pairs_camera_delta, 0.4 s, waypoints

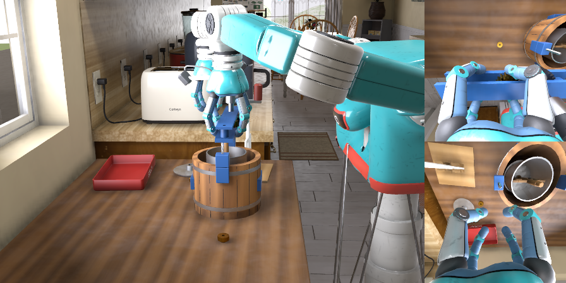R -7 -97 1361, 2 96 28, -80 19 -58, 39, tips 0 -26 123, 26 0 123, 0 26 123, -26 0 123. L 33 -26 1040, 3 95 30, -60 -23 76, 46, tips 0 30 122, 30 0 122, 0 -30 122, -29 0 122. Base. Camera 534, -3 -96 -28

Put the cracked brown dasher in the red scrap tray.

R: position x=+40 y=+40 z=-92 rotation rx=-0.2 ry=+0.0 rz=-0.1 grip=+1 thumb thumb_x=+0 thumb_y=-1 thumb_z=+0 index index_x=+0 index_y=+0 index_z=+0 middle middle_x=+0 middle_y=+0 middle_z=+0 ring ring_x=+1 ring_y=+0 ring_z=+0 | L: position x=+0 y=-2 z=+0 rotation rx=+0.4 ry=+0.0 rz=+0.0 grip=-15 thumb thumb_x=+0 thumb_y=-31 thumb_z=-17 index index_x=-43 index_y=-1 index_z=-30 middle middle_x=+2 middle_y=+43 middle_z=-30 ring ring_x=+43 ring_y=-1 ring_z=-31 | base forward=+0 left=+0 turn_left=+0.0
